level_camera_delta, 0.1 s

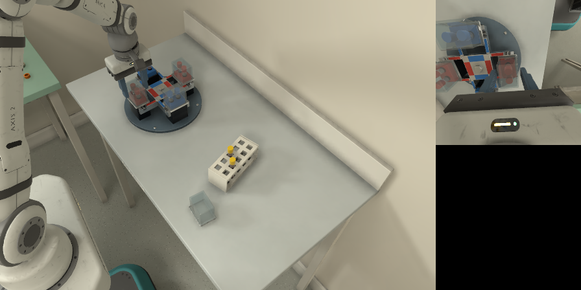R -232 708 763, 0 100 0, -79 0 -61, 52. Base. Camera 818, 0 79 62, 100 -1 0

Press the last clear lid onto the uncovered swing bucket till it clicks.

R501481496500500500508 B500500500
